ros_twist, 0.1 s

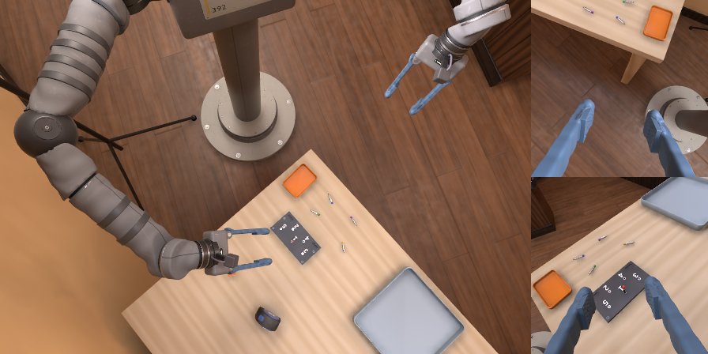R 681 -131 180, 19 76 -62, 97 -24 0, 60. L 441 328 246, 24 -34 -91, -82 -57 0, 60. Camera 637 -111 1053, -14 5 -99, 32 95 0

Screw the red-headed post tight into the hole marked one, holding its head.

finished: true
